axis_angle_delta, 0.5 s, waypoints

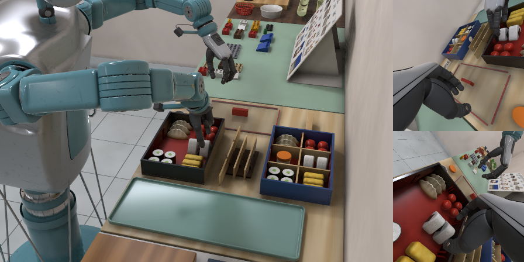R 500 -20 866, 16 -8 -98, 20 98 -5, 34, tips 15 13 125, 15 80 126, 6 43 74. L 531 248 910, 0 0 -100, -78 62 0, 31, tips 15 -24 124, 21 -69 126, 4 -70 125. Base. Camera 550 -1079 1590, -6 83 -55, 100 6 -1

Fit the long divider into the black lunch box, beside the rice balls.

right position: -4.3 -8.0 3.8; rotation: -0.53 -0.58 0.61 0.8; gripper: 3.4; thumb: -0.1 0.0 0.0; index: 0.0 0.0 0.0; middle: 0.0 0.0 -0.1
left position: 1.9 -11.2 -1.4; rotation: -0.07 -0.17 0.98 11.7; gripper: 1.4; thumb: 0.0 -0.9 -0.1; index: 0.0 0.8 0.0; middle: 0.0 0.9 0.0
base: 0.0 0.0 0.0
